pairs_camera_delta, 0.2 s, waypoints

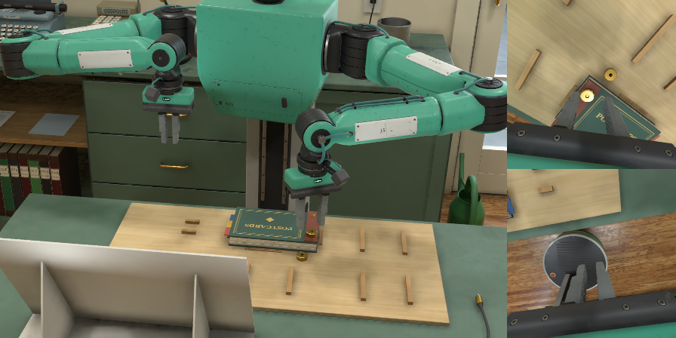R -195 -74 1812, -2 89 46, -99 -6 9, 15. L 120 109 1630, -1 89 45, -94 15 -32, 36. Base. Camera 915, 2 -89 -45

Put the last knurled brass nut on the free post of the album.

R: position x=+0 y=+0 z=+0 rotation rx=+0.0 ry=+0.0 rz=-0.1 | L: position x=-2 y=+5 z=-5 rotation rx=+0.5 ry=-20.9 rz=-10.7 | base forward=+0 left=+0 turn_left=+0.0
